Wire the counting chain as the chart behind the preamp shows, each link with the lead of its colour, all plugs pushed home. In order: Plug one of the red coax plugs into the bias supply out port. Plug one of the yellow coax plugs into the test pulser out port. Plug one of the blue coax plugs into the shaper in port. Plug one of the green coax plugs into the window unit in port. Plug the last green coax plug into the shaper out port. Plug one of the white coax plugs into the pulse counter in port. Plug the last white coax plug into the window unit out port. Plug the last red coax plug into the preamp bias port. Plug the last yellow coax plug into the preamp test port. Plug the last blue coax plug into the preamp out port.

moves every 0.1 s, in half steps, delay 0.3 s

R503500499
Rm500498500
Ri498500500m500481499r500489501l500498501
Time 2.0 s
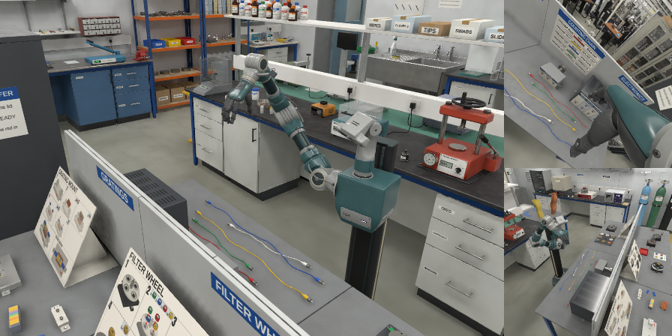C525 R492618618501600500434501425096t515488623i521606624m504606625r487607622l472604602e542632674

Ri496500500m500456485r500458494l502476507
Ri495500500m502444462r502436467l506446496
Rm502458456r503448447l507438468
Ri498500500m502481468r502475456l504461454
Rl502488462
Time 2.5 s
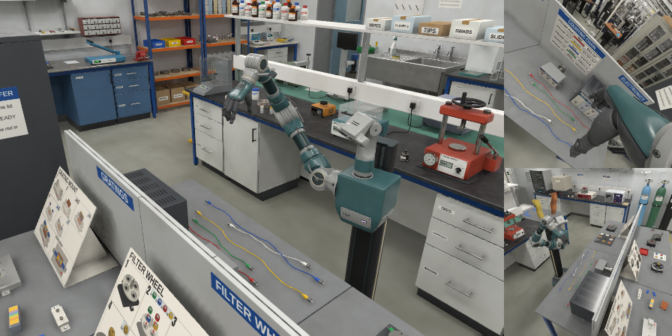C525 R491618618501600500434501425086t515488623i518605624m504574618r487579621l473590608e542632674

Rm500499493
Ri499499500m500500495r500501495l501501494
R510498508t500506501i499494501l500500498
R519498519t500511501i500489501
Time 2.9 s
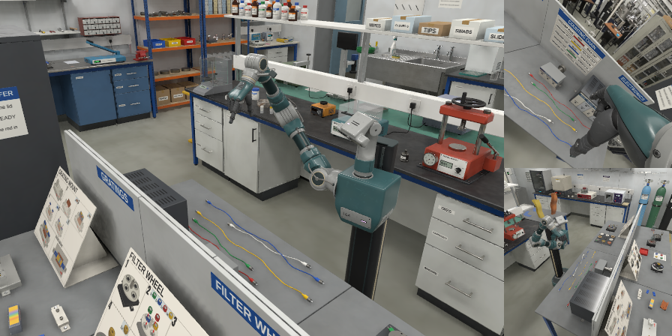C525 R491618618501600500434501425071t515488623i516605624m506543579r490539571l478539563e542632674

R525500526t500512501i500486498
R525500526t500511499i500487493
R519498517t500511494i500487486
Rt500513486i501488485
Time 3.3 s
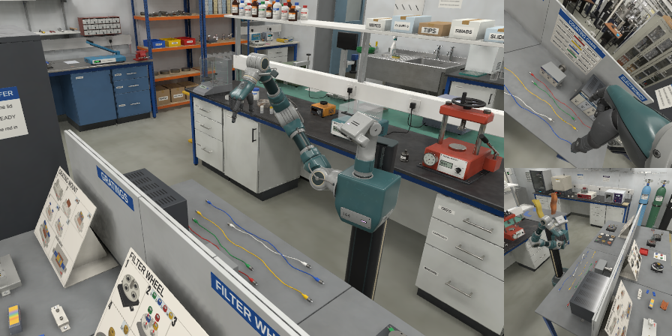C525 R494618620501600500434501425059t515496624i515596625m506544574r490540567l478539560e543633676

Rt500511484i501489490
Rt501509488i502490496
Rt501510494i501491499
Rt501510498i501495500
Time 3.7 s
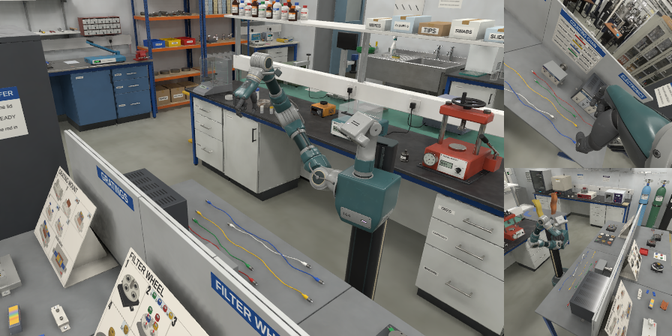C525 R497618624501600500434500425034t516512615i516578610m506544574r490540567l478539560e544635678

Rt501509499
R505498498t500504498i501494497m500500499r500500498l501500499
Rt500496500i500497500m501500500r500500499l501500500
Rt500500501
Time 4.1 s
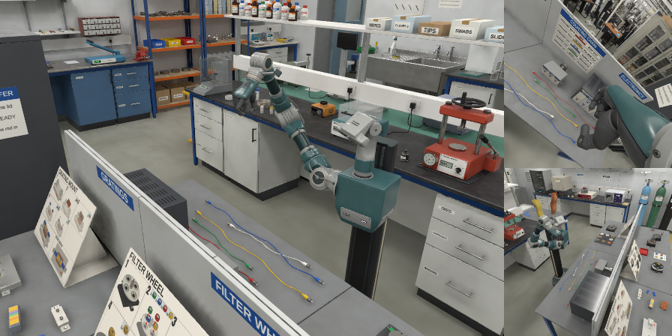C525 R496618624501600500434501424018t517523607i517569608m506544574r490540567l478539560e544635678

Rt501502501m500500501r500500501
hold
Rt500504498i501495498m499500500r500500499
R503494499t500501500i500500499r500501500
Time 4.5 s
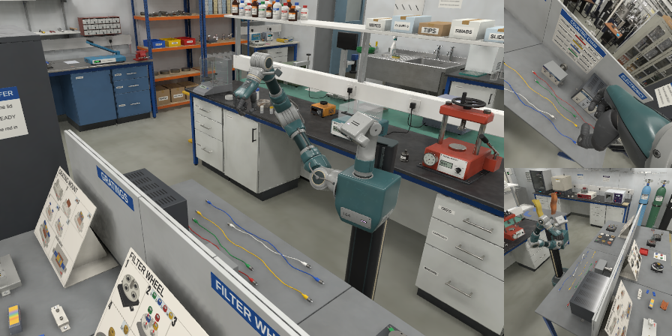C525 R497618623501600500434501425016t517523606i517566608m507543574r490540566l479539559e544634678

R503486499i500501500r500501500e499490502
R503478499r500500501e499480504
R503470499e497474503
R503464499e497468501
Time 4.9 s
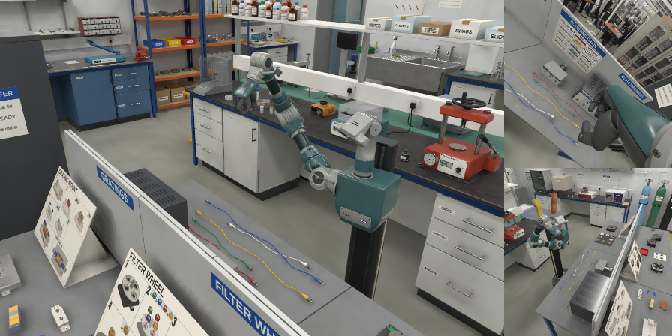C525 R497617623501600500434501424010t517528606i518564607m506543574r490540566l479539560e544634678

R503456499e498460499
R503448497r500500499e499454496
R503450497e499456497
R503454499e498458499
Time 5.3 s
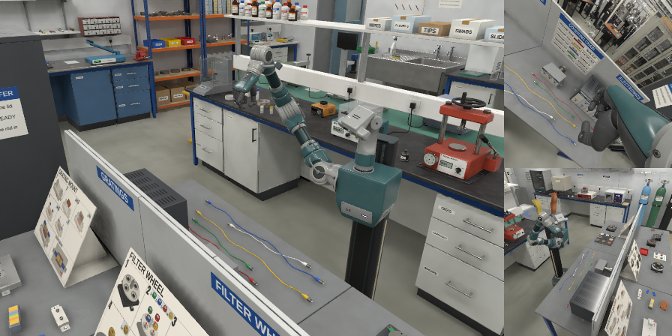C525 R497610623501600500434501425012t517528607i518566608m506543574r490540567l479539560e544628678

R502456501e498460499
R503460499e497462501
R503460497e497462501
R503460499e497464503
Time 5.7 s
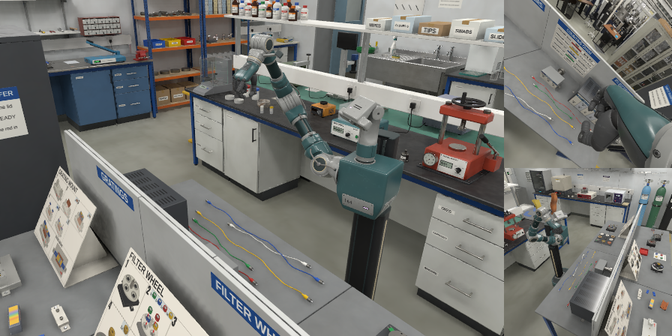C525 R497601623501600500434500425012t517528607i518566608m506543574r490540566l479539560e545617677

R503458499e497462501
R503460499e497462501
R503460499e497464501
R503458499e497462501
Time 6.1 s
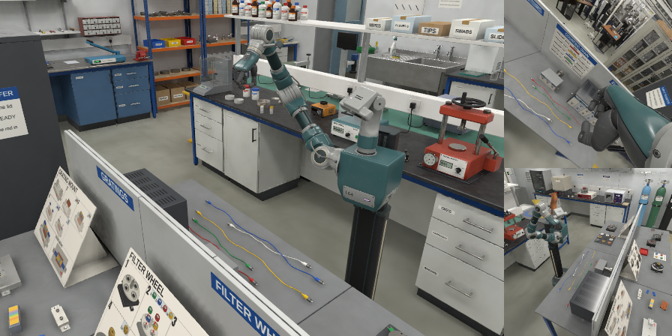C525 R497591623501600500434501425012t517528607i518566608m506543574r490540566l479539560e545609677

R503458499e497462501
R503460497e497464501
R503462497e497464501
R503462499e497464503
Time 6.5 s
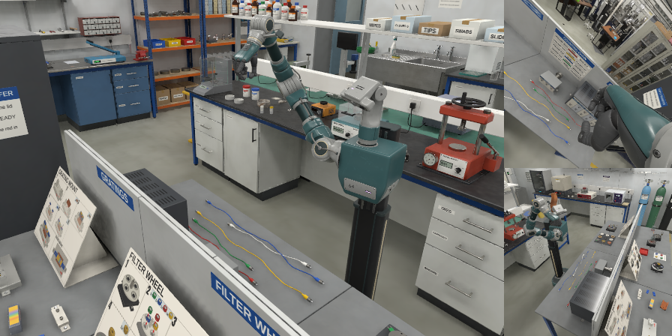C525 R497582624501600500434501425012t517528607i518566608m506543574r490540566l479539560e545600677

R503458499e497462501
R503458499e496462501
R503458499e497462501
R503458499e497462501
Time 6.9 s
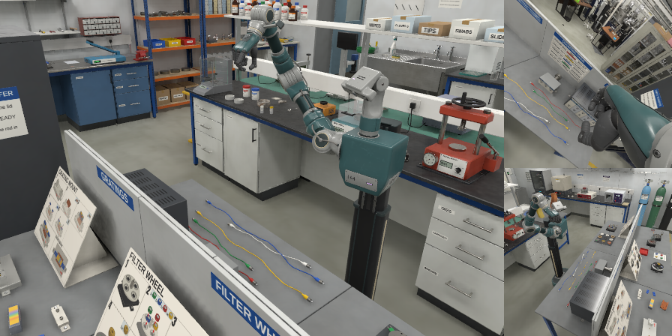C525 R497575623501600500434501425012t517528607i518566608m506543574r490540566l479539560e545591677

R503458499e497462501
R503456497e498460499
R503458497e497462501
R503460499e497464503
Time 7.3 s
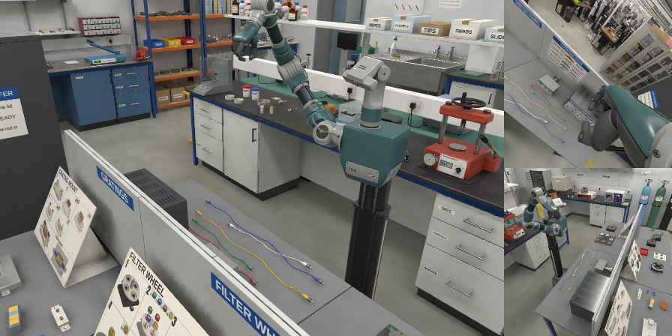C525 R497565624501600500434501425012t517528607i518566608m506543574r490540566l479539560e545582677

R503458499e497462503
R503454499e497458501
R503456497e497460501
R505462498e496466505
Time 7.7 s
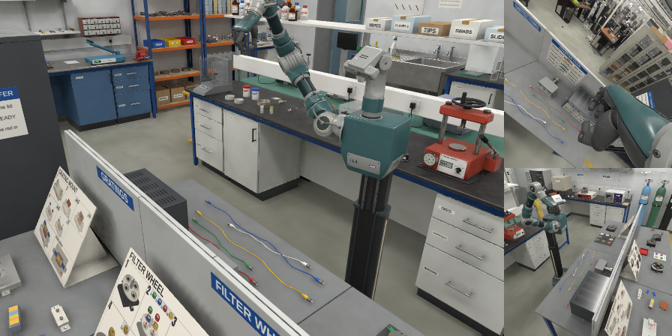C525 R497556623501600500434501425012t517528607i518566608m506543574r490540566l479539560e545573677

R503470499e495472509
R502478501e496480507
R503486499e497490503
hold
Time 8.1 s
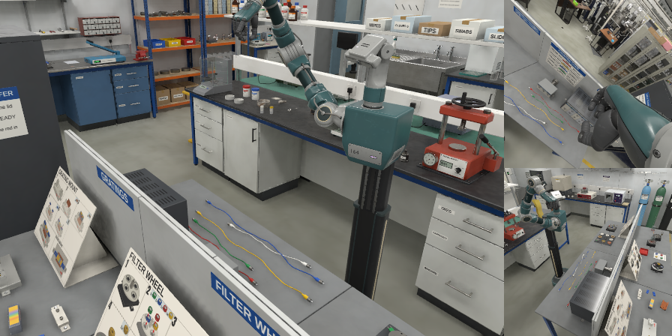C525 R497547623501600500434501424012t517528607i518566608m506543574r490540566l479539560e545564677

hold
hold
B500497499
B502491495
B503483491
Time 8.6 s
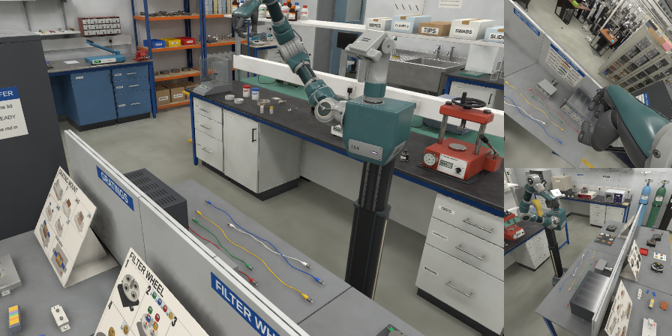C525 R497545623501600500434501425012t517528607i518566608m506543574r490540566l479539560e544561678

B504475486
B505468483
B506463481
B506460479
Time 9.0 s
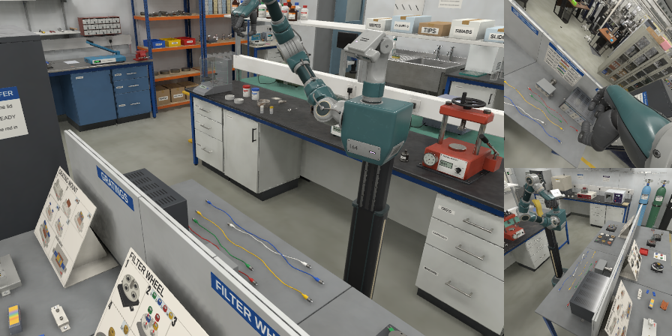C525 R495545626500600500433501425012t517528607i518566608m506543574r490540566l479539560e542561681

B506458478
B506458477
B506460478
B506463480
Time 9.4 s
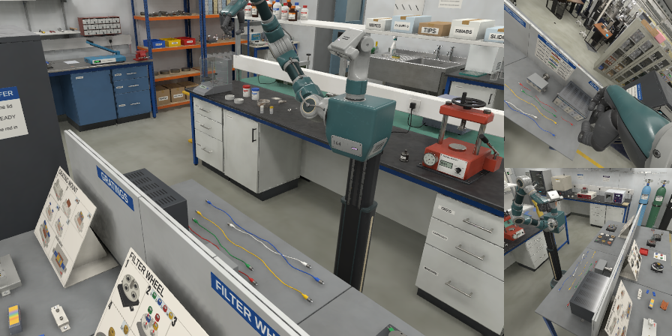C525 R482545643501600500429501429012t517528607i518566608m506543574r490540566l479539560e533561694

B505467483
B504473486
B503481490
R507498497 B502489494
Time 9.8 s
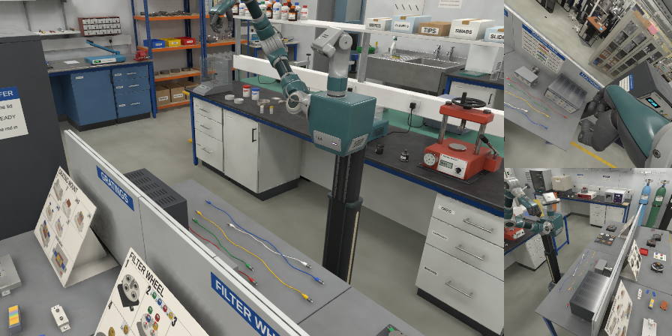C525 R470545661501600500425501434012t517528607i518566608m506543574r490540566l479539560e525561709

hold
hold
hold
hold
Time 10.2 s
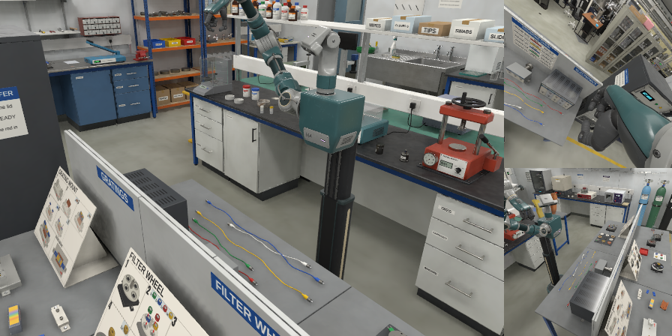C525 R464545671501600500423501436012t517528607i518566608m506543574r490540566l479539560e521561717

hold
hold
hold
hold
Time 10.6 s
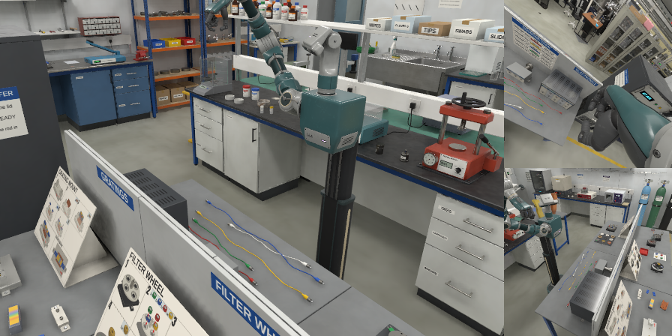C525 R465545670501600500423501436012t517528607i518566608m506543574r490540566l479539560e521561717

hold
R500502498
R492508499
R482516501502500498500
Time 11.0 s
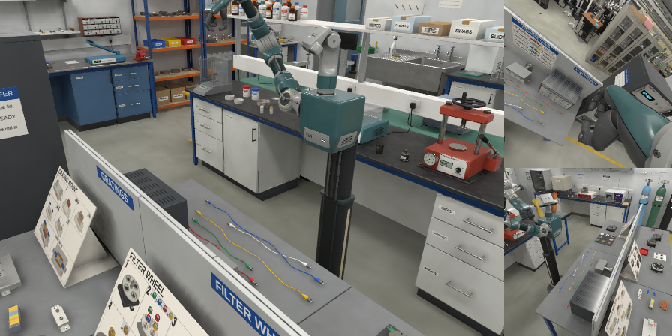C525 R465545671501600500423501437012t517528607i518566608m506543574r490540566l479539560e521561717

R469528501
R458542499503498496500e463530504
R447554499505498497500e453538504
R437566500507498497500e451542504
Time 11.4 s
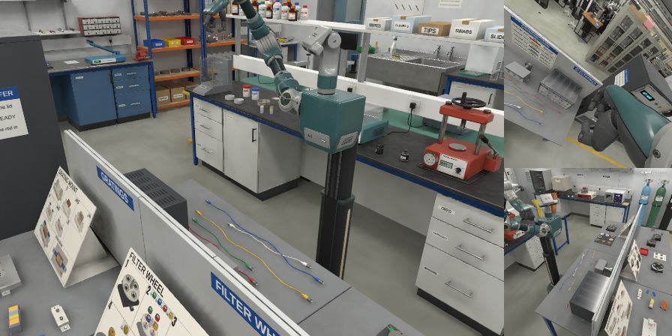C525 R463547671501600501423501436012t517528607i518566608m506543574r490540566l479539560e520562717

R433578499507498497500e448552506
R429594498507496497500e444564505
R425608498509496497500e443572503
R425620498509496497500e445582501
